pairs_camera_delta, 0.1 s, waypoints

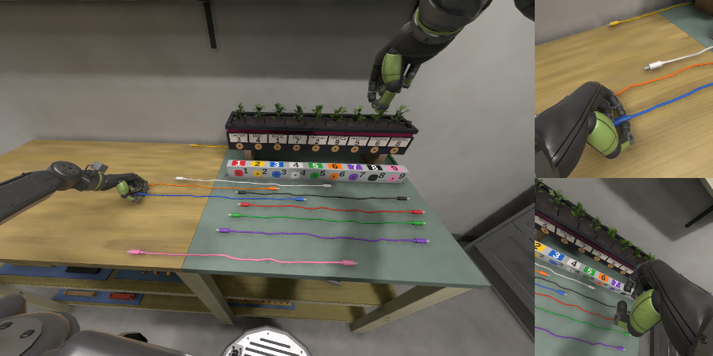R 212 -142 357, 0 74 67, 20 -66 72, 8, tips 17 30 106, 18 64 107, 6 44 74, -10 40 66, -22 39 60. L -463 69 674, 43 73 53, -4 60 -80, 3, tips 18 -33 106, 18 -57 108, 6 -45 63, -10 -42 56, -22 -42 51. Base. Camera 505, 0 -74 -68

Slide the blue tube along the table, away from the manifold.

R: position x=+0 y=-1 z=+0 rotation rx=+0.1 ry=+0.0 rz=+0.0 grip=+1 thumb thumb_x=+0 thumb_y=-1 thumb_z=+0 index index_x=+0 index_y=+0 index_z=+0 middle middle_x=+0 middle_y=+0 middle_z=+0 ring ring_x=+0 ring_y=+1 ring_z=+0 little little_x=+1 little_y=+0 little_z=+0 | L: position x=+1 y=+0 z=+0 rotation rx=+0.1 ry=+0.2 rz=+0.4 grip=-3 thumb thumb_x=+0 thumb_y=-2 thumb_z=-1 index index_x=+1 index_y=+5 index_z=-3 middle middle_x=+0 middle_y=+1 middle_z=+1 ring ring_x=-1 ring_y=-1 ring_z=+0 little little_x=+0 little_y=+0 little_z=+0 | base forward=+0 left=+1 turn_left=+0.0
